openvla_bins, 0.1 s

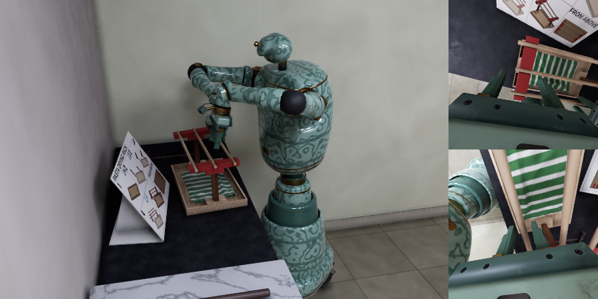R -25 -48 2023, -2 83 56, -97 13 -22, 33. L -39 -30 1750, -21 90 37, -26 -42 87, 68. Base. Camera 1002, -3 -91 -41

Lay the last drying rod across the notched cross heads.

128 128 128 128 128 128 76 128 128 128 128 128 128 159 128 128 128
